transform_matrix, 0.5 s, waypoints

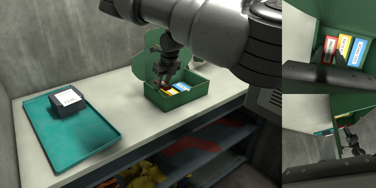R 658 -140 180, -2 90 -43, -100 -2 1, 0. L 537 110 92, 26 1 -97, 1 -100 -1, 35. Base. Camera -78 560 523, 74 -40 -54, -50 -86 -4
right matrix: 0.001 -1.000 -0.020 0.658 -0.426 -0.018 0.905 -0.140 -0.905 0.007 -0.425 0.180; gripper: 0.000
left matrix: 0.967 0.014 0.255 0.537 0.012 -1.000 0.009 0.110 0.255 -0.006 -0.967 0.092; gripper: 0.035
base: 0.000 0.000 0.000

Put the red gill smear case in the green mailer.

right matrix: 0.001 -1.000 -0.019 0.659 -0.426 -0.018 0.904 -0.139 -0.905 0.007 -0.426 0.181
left matrix: 0.966 0.014 0.258 0.538 0.014 -1.000 0.001 0.109 0.258 0.002 -0.966 0.022; gripper: 0.033
